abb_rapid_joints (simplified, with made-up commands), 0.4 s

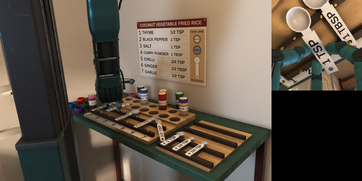R joints -96 11 97 -23 -74 -143, 73 428 77, -1 3 -100, -51 -86 -2, 26, tips 0 -20 153, 22 13 153, -17 10 153. Torso joints 811. Base. Camera 109 -698 479, 6 96 -28, 99 -8 -7
MoveAbsJ [-96.4,11.4,96.9,-23.3,-73.8,-142.9], v10, fine, tool0;
g_MoveTo 26.5;
Set_thumb [0.0,-19.6,152.6];
Set_index [22.2,12.8,152.8];
Set_middle [-16.8,9.7,152.9];
Set_torso [811.1];
Set_base [0.0,0.0,0.0];

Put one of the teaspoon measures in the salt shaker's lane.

MoveAbsJ [-95.3,12.7,90.5,-17.5,-66.2,-150.5], v80, fine, tool0;
g_MoveTo 23.2;
Set_thumb [0.0,-19.8,152.4];
Set_index [19.6,11.5,152.1];
Set_middle [-16.4,9.0,152.4];
Set_base [0.1,0.0,0.0];
